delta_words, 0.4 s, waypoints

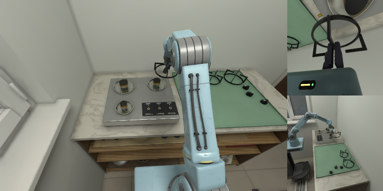R 156 485 707, 4 94 33, -99 1 11, 4. Base. Camera 1542, 0 73 68, 100 0 0

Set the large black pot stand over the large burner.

R left 119 up 20 near 37 ccw 27 close 4 B500500500
